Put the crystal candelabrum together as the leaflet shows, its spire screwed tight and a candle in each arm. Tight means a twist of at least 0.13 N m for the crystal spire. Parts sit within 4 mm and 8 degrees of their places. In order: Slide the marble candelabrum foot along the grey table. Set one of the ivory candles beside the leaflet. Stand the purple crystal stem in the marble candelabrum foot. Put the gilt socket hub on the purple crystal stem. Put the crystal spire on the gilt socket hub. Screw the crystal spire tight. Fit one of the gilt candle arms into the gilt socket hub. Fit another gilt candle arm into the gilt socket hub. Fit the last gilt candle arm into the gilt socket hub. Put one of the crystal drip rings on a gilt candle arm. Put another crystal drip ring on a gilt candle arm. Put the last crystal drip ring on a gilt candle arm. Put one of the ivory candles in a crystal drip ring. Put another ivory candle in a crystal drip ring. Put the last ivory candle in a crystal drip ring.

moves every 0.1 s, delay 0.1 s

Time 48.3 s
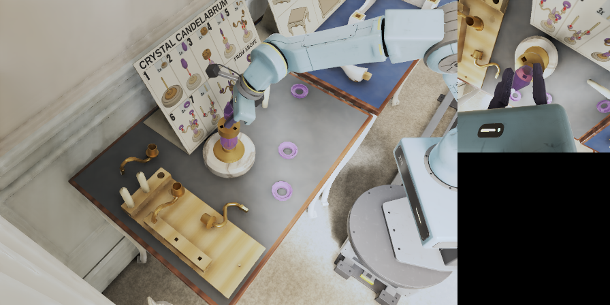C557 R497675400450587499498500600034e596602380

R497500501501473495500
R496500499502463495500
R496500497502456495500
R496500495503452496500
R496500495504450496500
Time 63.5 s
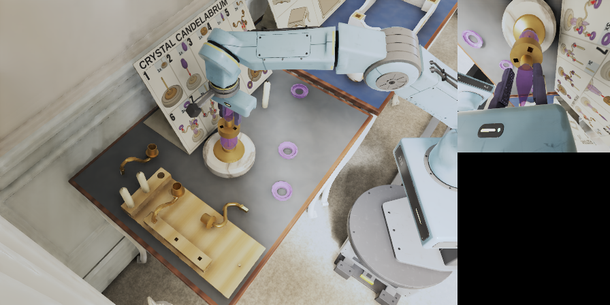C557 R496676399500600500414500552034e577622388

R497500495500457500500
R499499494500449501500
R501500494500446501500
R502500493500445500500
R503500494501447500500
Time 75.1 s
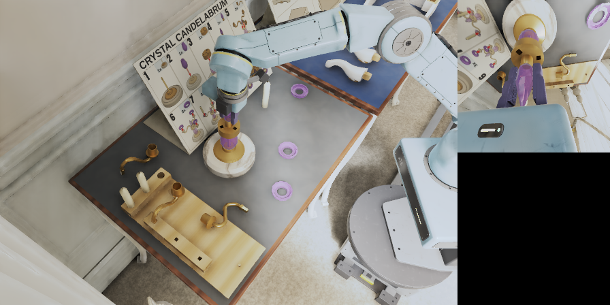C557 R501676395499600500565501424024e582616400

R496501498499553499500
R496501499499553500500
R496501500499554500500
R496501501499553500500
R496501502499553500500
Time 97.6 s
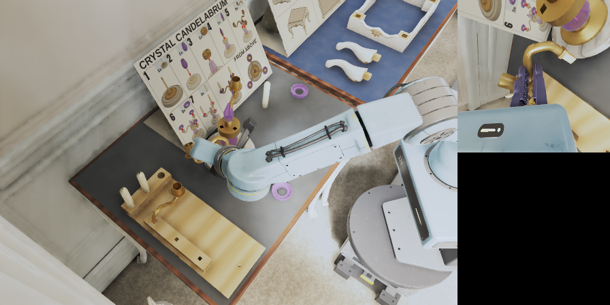C557 R487679378458555572581559501009e584622354

R494484519526509514500
R495485517526508513500
R496487514522507511500
R496489513516506509500
R496492512509503505500
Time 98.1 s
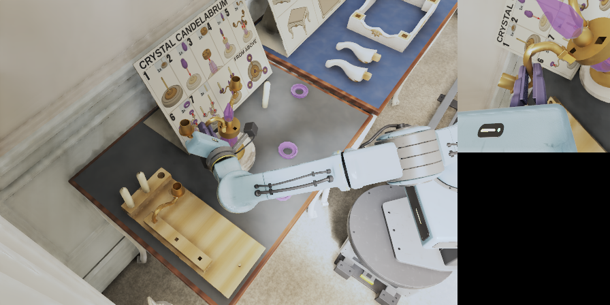C557 R484670389465504594566572521009e579641342

R496495512
R498499508
R499502503
hold
hold
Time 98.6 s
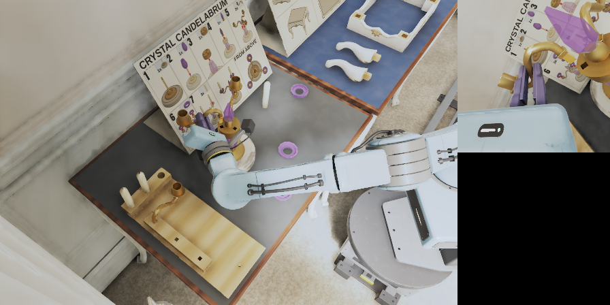C557 R483669393467498594565572524009e577643343

hold
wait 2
R501504500
R502509500
R502511500501499501500
R501509500
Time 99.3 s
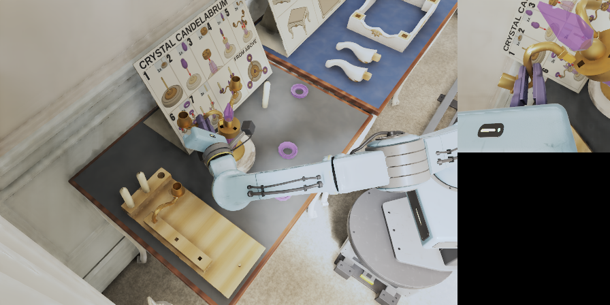C557 R484671393467498594565572524009e577644342

R501507500
R500507500
hold
hold
hold
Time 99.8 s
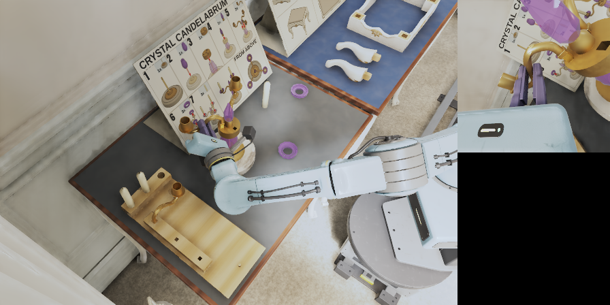C557 R484675393466497594564572525009e577645342

hold
hold
R500503500
R500507500
R500508500
R500506500
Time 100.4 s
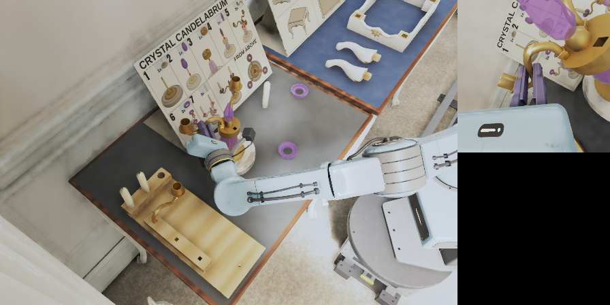C557 R484677393466497594564572525009e576646342

R500504500
hold
hold
R500501500499500500500
hold
hold
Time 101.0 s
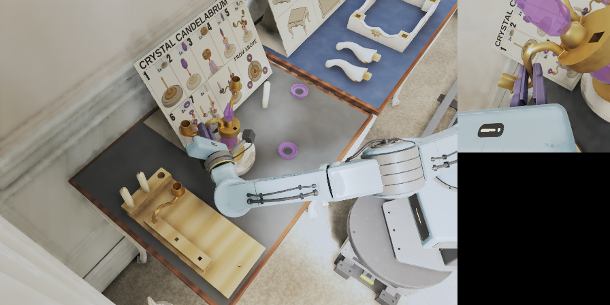C557 R484678393466498594564572525009e576647342

R501501500500500500515
hold
hold
hold
R500500500
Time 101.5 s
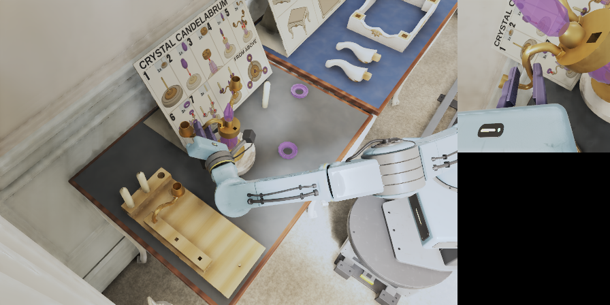C557 R484678393466498594565572525024e576647342

R501501500
R501502501
hold
hold
hold
R507495496
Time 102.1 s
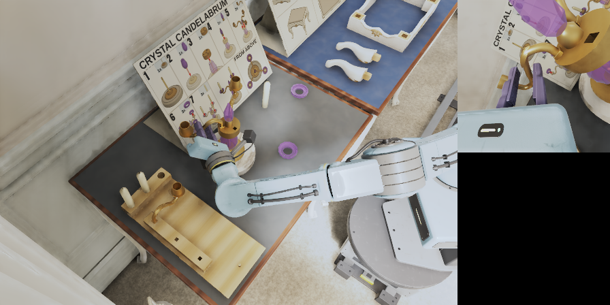C557 R484679393466498594564572525024e576647342

R513490492499500500500
R512485490496501501500
R505486492491502501500
R498493491482503502500
R494503488475504503500
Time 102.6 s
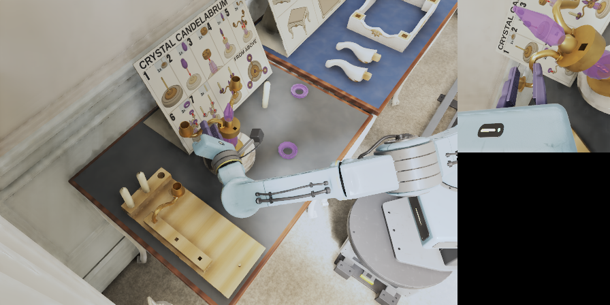C557 R488674389467504594564574520024e580640340

R491510486471505504500
R490512484470505504500
R489512483469505504500
R489512482470504503500
R489511481470504503500
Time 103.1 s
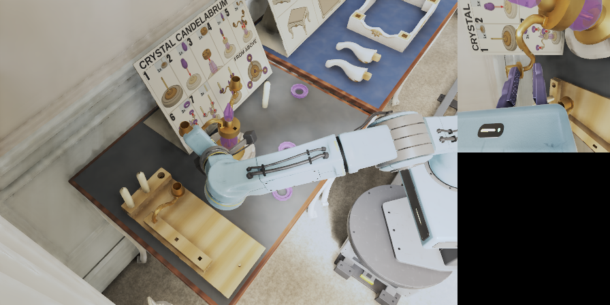C557 R483679380473554580556576468024e575636354

R489511482470505504515
R489511482470505504500
R489511480470505504500
R488511480470505503500
R488510480470505503500
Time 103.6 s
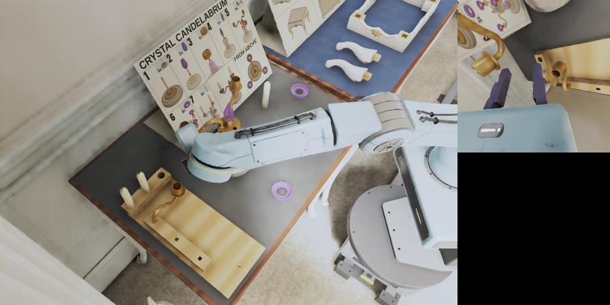C557 R477684370473587542546550427039e570639366

R488509481470505504500
R489508481471504504500
R490507483475504503500
R492506486479503502500
R494505490485502502500
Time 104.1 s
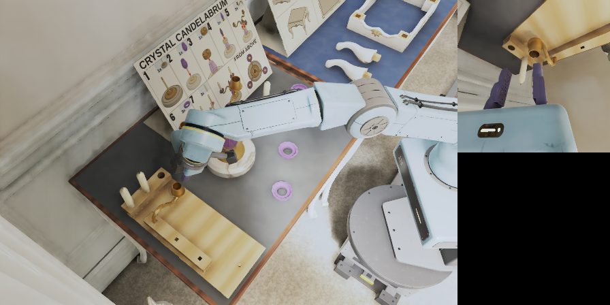C557 R471688360468595497537509408039e567641376

R496504494491501502500
R498503495496500501500
R499502497
hold
hold
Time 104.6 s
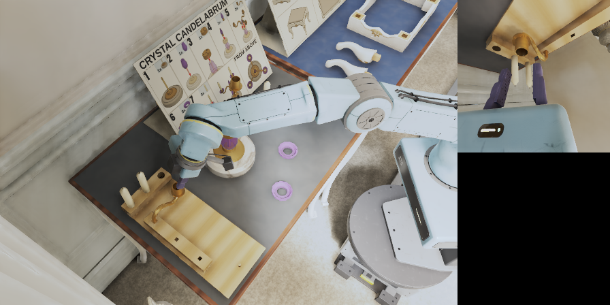C557 R469690357466593486536499407039e567641378

hold
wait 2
R498508500
R496516501
R496521501
R497520500
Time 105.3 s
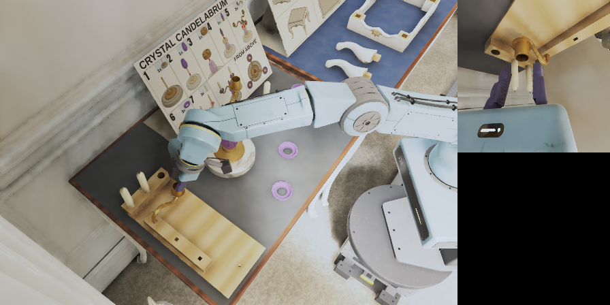C557 R468695357466593486536499407039e566645378

R497519500
R497517500
R498513501
R498508502
R499503502
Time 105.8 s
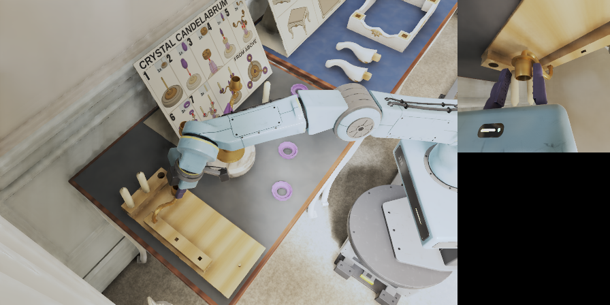C557 R466703358466593486536499407039e564649378

R499501501
R500500500500500499461
hold
hold
hold
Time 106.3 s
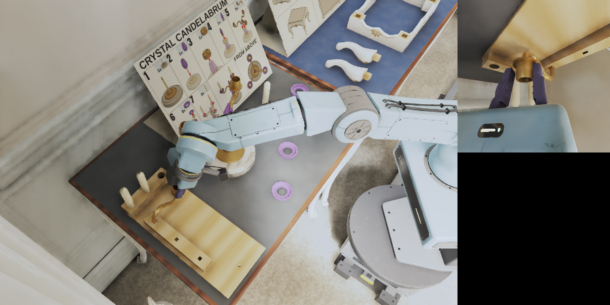C557 R466704358467593486536499407025e564650378

hold
hold
hold
hold
R500491500
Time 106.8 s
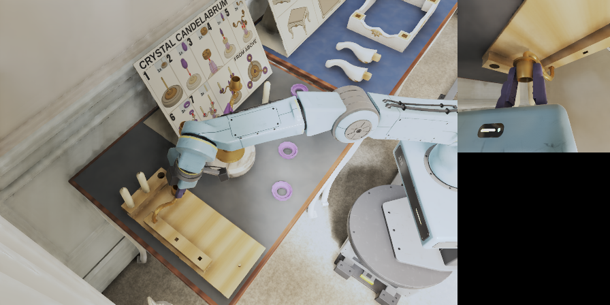C557 R466704358467593486536499407025e564650378

R500482500
R503475499499504501500
R507474499499508500500
R515477497500513500500e513464499
R522482496500517499500
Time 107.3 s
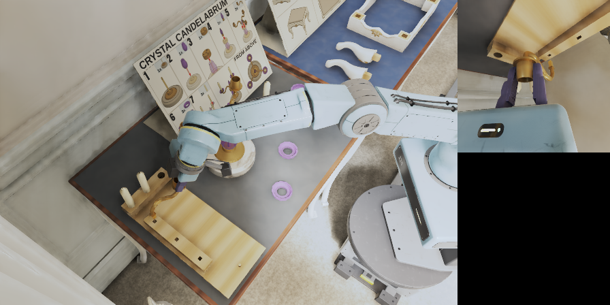C557 R468693358465593488528498404025e566645377

R526484495500518499500
R531484495501522499500
R541480495501529499500
R548475499500535499500
R547474508500537499500
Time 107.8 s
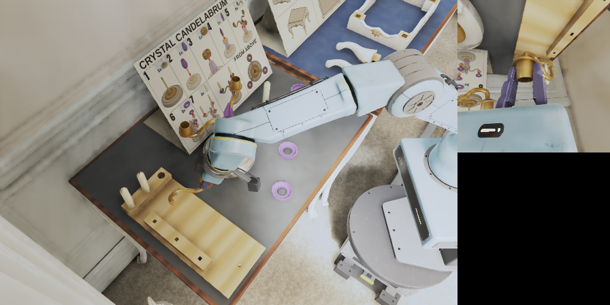C557 R489682355465594507476498403025e584615369

R543475518500538498500
R540474527500538498500
R535476533501537498500
R531478536501537498500
R524483532500533498500
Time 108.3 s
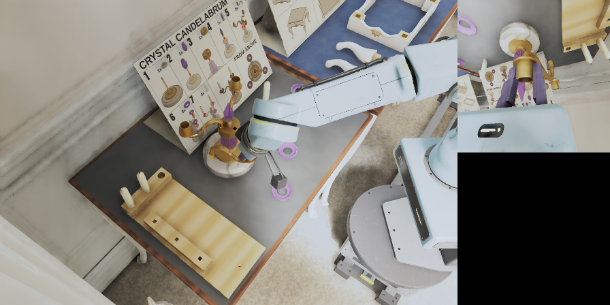C557 R510669369480594527419499442025e599602364

R518487525500525499500
R513491518500516499500
R509495513500507499500
R505500509
R502502504
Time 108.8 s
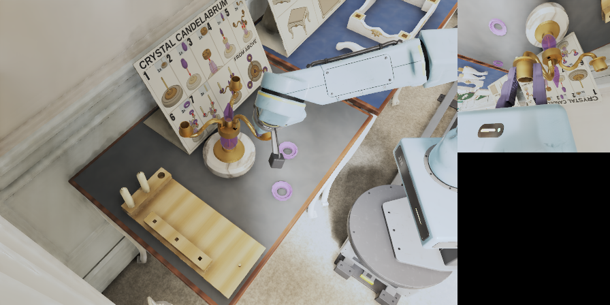C557 R517665378489595530406500465025e603599366

hold
hold
R500500499
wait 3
R499504502501500501500
R498508503
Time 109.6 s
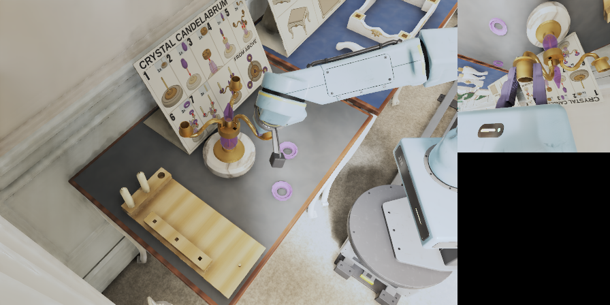C557 R517666378489595530406500465025e603599366

R498508502
R499506501
R500506501
R500506501
hold
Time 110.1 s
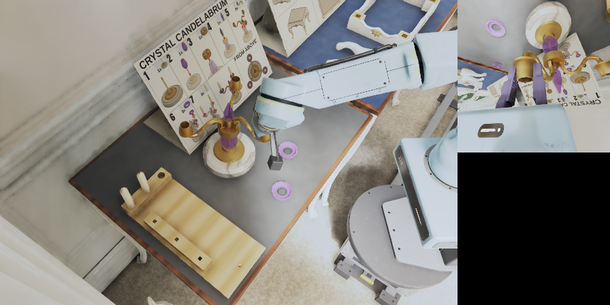C557 R517669379488594531406500465025e602600366

hold
hold
R500504500
R500508500
R500509500
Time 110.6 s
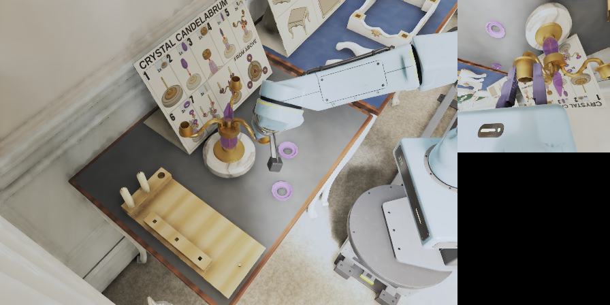C557 R517672380488594531406500465025e601601365

R500507500
R500504499
R500503500
hold
hold
hold
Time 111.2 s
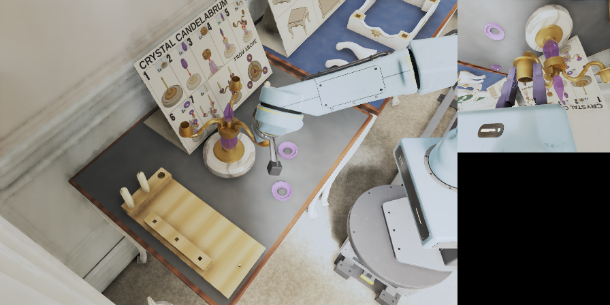C557 R517674379488594532406499465025e601601365

R500503500499500499514
hold
hold
R500500501500500500500
hold
hold
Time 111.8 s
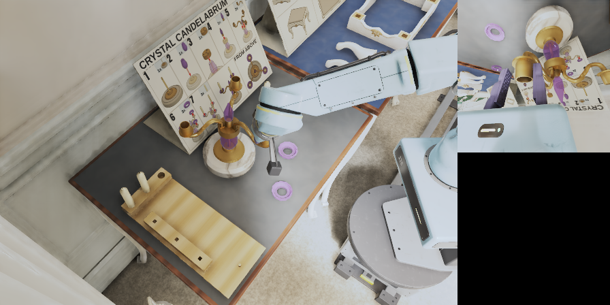C557 R517675380488594531406500465039e600601365

R499500500
R498500499
R498500499
hold
hold
R499491499
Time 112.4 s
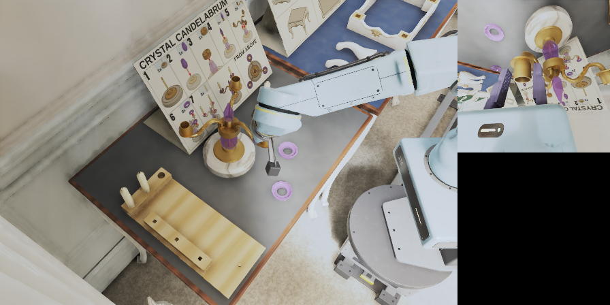C557 R516675379488594531406500465039e600601365

R501482499500499500500
R512483499499491497500
R525490498498482494533
R540504497498475492500
R551518495498470491500
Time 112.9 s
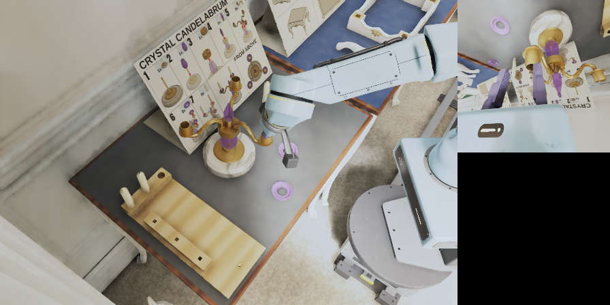C557 R526670378488596526418505444052e609594369

R555525494498468490500
R552527492498467489500
R541531487497464488500
R526535484497461487500
R511532483497460487500
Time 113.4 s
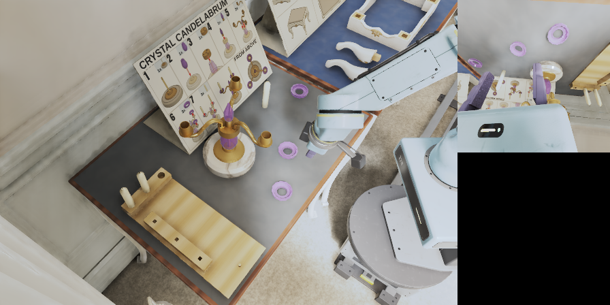C557 R550686372495599515473513405072e618588375

R499525484497460487500
R490524484497460487500
R484525484497461488500
R482522484497466489500
R483518486498472491500
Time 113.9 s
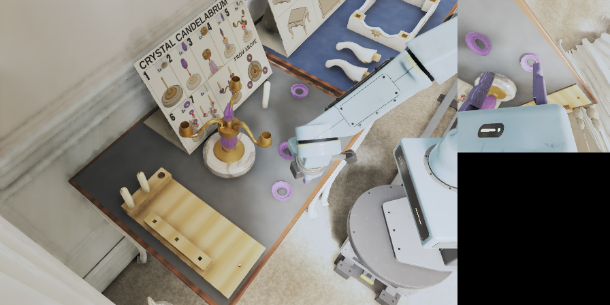C557 R545698364508599511541507409072e605596376

R486513490498481494500
R490509494498488497500
R494505497499494499500
R497502498
R499500499
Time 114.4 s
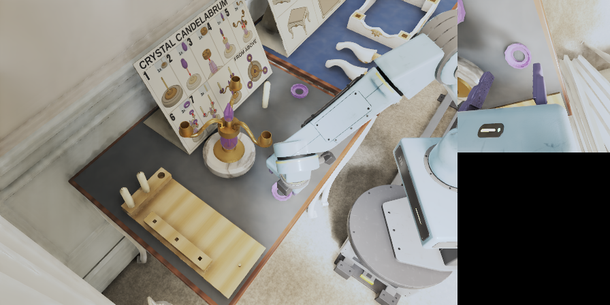C557 R539704360513599511564500423072e594604376

hold
hold
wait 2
R500508500
R499517501
R499521502
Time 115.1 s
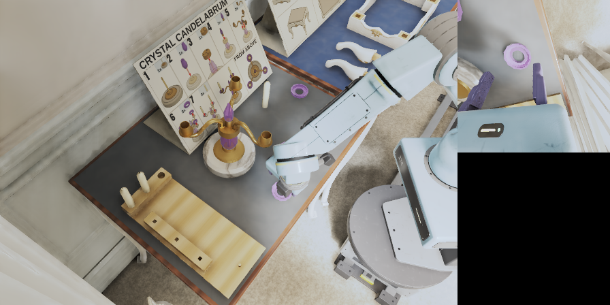C557 R539708360513599511564500423072e592606375

R500520502
R500519501
R500517501
R500512502
R499507502
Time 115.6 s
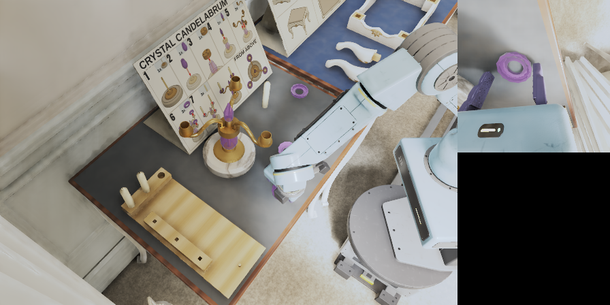C557 R539717361513599511564500423072e588609375

R498504502
R499501501
R500500500
R500500499500500500460
R500500500500500500460
R500500500500500500460
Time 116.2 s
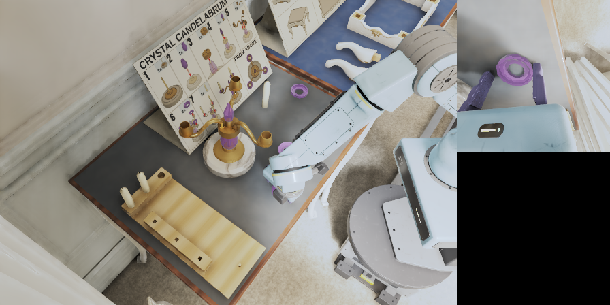C557 R539718361513599511564500423069e587610375

R500500500500500500460
R500500500500500500490
R500500500500500500490
R500500500500500500490
hold
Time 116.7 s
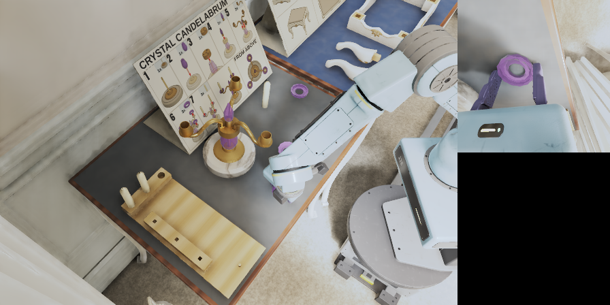C557 R539718361513599511564500423055e587610375

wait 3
R500489500501502500500
R500479501502507501500
R502473504504518504500
R504472509506530507500
R505472511507537510500
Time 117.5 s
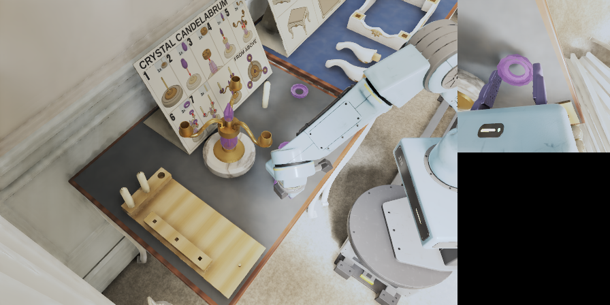C557 R539709363511599513547506412055e594604373

R505474513507540511500
R506474514506541511500
R505474514504540512500
R503474513502541513500
R502474512501541513500
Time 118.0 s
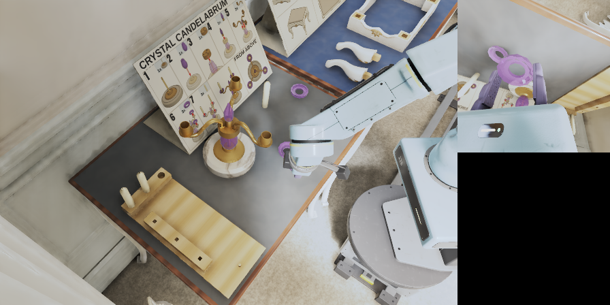C557 R542694370501598518470517406055e608595369

R499473512499541513500
R496474512497540513500
R493474512495540512500
R490472511494541512500
R486471511493541511500
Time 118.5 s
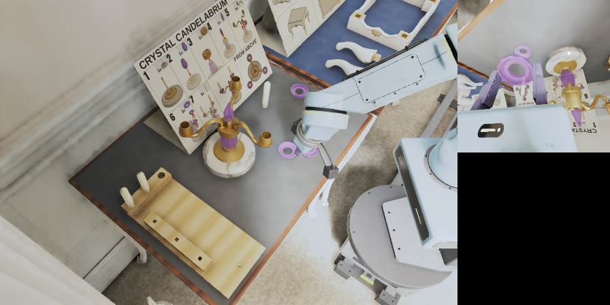C557 R540679376491598516411499455055e617590370

R482472510491541511500
R479472510490541509500
R477472509489541508500
R476475509488540507500
R476479508488541505500
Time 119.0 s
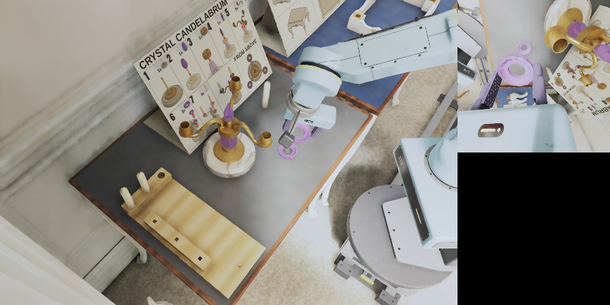C557 R531665381484598510405482525055e617590370

R479484507487541504500
R482491506487539503500
R484502506489534501500
R485512505490528500500
R491516502493518499500
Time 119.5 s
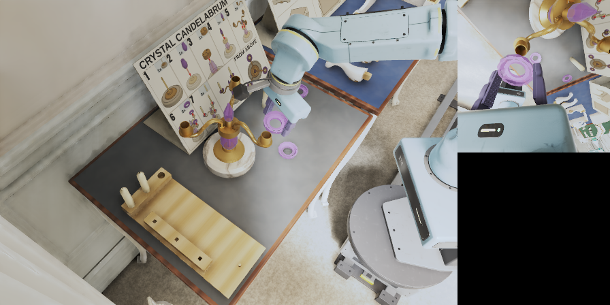C557 R519660385481598499454492589055e607596368

R497514502496511500500
R500510501
R500505500500501500500
R500502500
hold
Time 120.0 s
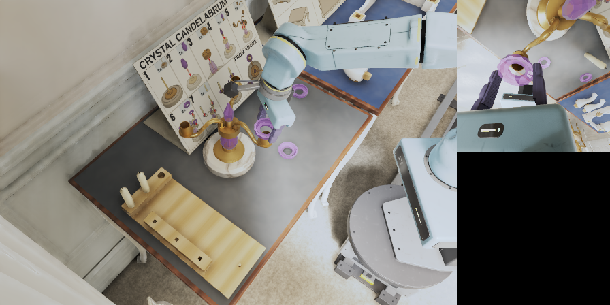C557 R518665386481598497468497595055e605597367

hold
hold
hold
R502504499499500501500
R503509498498500502500
R502509498
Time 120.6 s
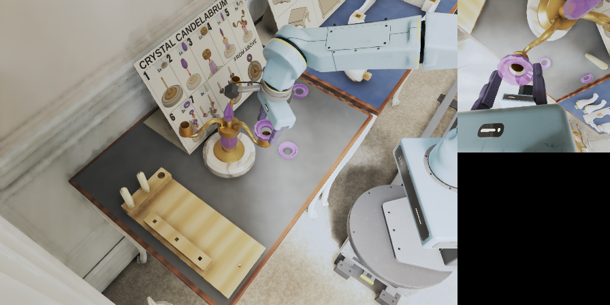C557 R518667386480598496468497595055e605597367

R501508500
R500509500
R499511500
R499512500
R500511501
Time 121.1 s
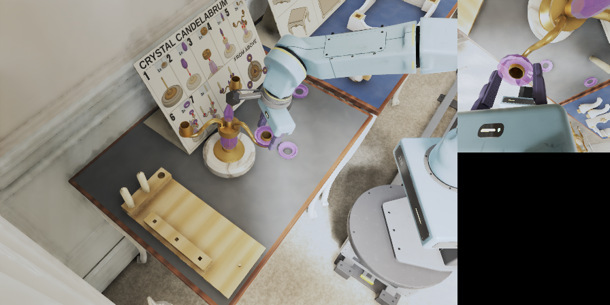C557 R518673386480598495468498595055e604598367

R500506501
R500503500
hold
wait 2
R500501500500500500514
hold
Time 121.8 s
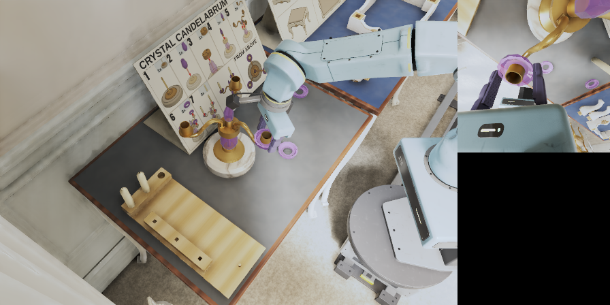C557 R518674386479598495468498595055e603598367

hold
hold
hold
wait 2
R499499502
hold
